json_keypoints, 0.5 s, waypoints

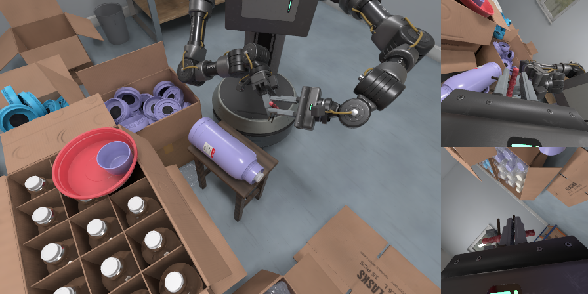R 598 59 711, 84 38 -38, -51 34 -79, 4. L 615 58 769, -24 -94 -25, -83 6 56, 24. Camera 1130 4 1277, -55 -12 -83, -19 98 -1
{"right": {"points": [496.8, 13.1, 756.9, 604.3, 54.4, 721.1, 591.8, 62.8, 701.8]}, "left": {"points": [643.3, 170.9, 798.8, 596.7, 59.7, 780.8, 632.6, 57.1, 756.3]}}

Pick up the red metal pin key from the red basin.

{"right": {"points": [496.7, 13.1, 757.1, 603.1, 55.1, 719.5, 592.9, 62.0, 703.7]}, "left": {"points": [642.5, 169.0, 798.0, 605.9, 57.0, 773.5, 622.5, 55.7, 762.4]}}
